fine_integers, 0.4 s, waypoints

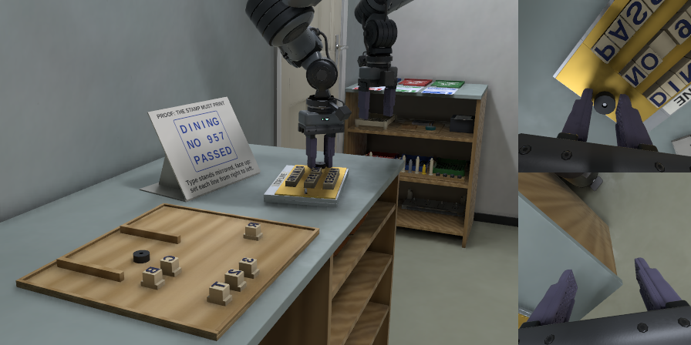R 249 -309 113, 0 0 -100, -59 -81 0, 74. L 312 -36 35, 0 0 -100, 75 66 0, 32. Base. Camera -101 1183 382, 41 -87 -28, -91 -42 -1
24923,-30882,11309,-29861,9671,-31,7400,31212,-3644,3513,12895,28646,10,3159,0,0,0

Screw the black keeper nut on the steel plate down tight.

24937,-30890,11324,-29861,9673,-37,7400,31193,-3611,3514,12687,28745,6,1459,3,14,0
